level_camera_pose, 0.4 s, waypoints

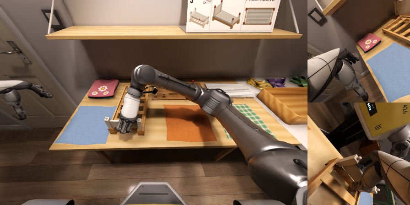R -128 408 263, -45 89 0, -1 0 -100, 40, tips 14 22 134, 25 78 135, 7 78 135, -11 79 131. L -493 316 297, 0 100 0, 0 0 -100, 104, tips 9 10 133, 25 -112 135, 6 -113 135, -11 -113 131. Base. Head 0 45. Camera 1276, 0 71 70, 100 0 0
R468602316455589500499500400040t500500500i500500500m500500500r500500500 L377579324500600500500500400104t500500500i500500500m500500500r500500500 B500500500 E500500

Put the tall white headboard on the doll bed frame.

R469597316455589500499500400042t500499500i500501500m500501500r500501500
